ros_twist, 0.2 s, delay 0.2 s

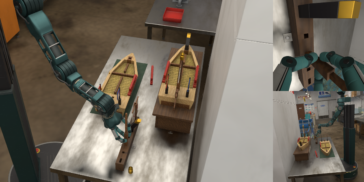R 448 -385 104, 52 -26 -81, 40 -76 51, 16, tips 0 -11 152, 10 6 153, -24 14 153. Base. Camera 214 -1454 1294, 19 74 -64, 97 -23 2

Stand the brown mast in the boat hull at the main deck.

twist: {linear: {x: 0.000, y: 0.000, z: 0.019}, angular: {x: 0.00, y: 0.00, z: 0.00}}
gripper: {position: 0.026}
thumb: {thumb_x: 0.000, thumb_y: 0.067, thumb_z: -0.060}
index: {index_x: -0.073, index_y: -0.043, index_z: -0.088}
middle: {middle_x: 0.088, middle_y: -0.047, middle_z: -0.088}
cmd_vel: {linear: {x: 0.000, y: 0.000}, angular: {z: 0.00}}
